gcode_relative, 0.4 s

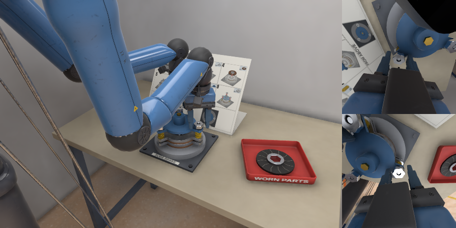R 449 -190 119, 0 0 -100, 66 -75 0, 45. L 498 -68 118, 0 0 -100, -95 33 0, 45. Base. Camera -140 -574 586, 65 56 -52, 63 -77 -4

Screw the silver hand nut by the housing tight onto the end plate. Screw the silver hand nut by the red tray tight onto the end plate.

T1 G91 G1 X0.4 Y-0.1 Z-0.1 A0.1 B0.0 C51.6 S44.8
T2 G91 G1 X0.2 Y0.0 Z0.2 A0.0 B-0.1 C51.4 S44.9
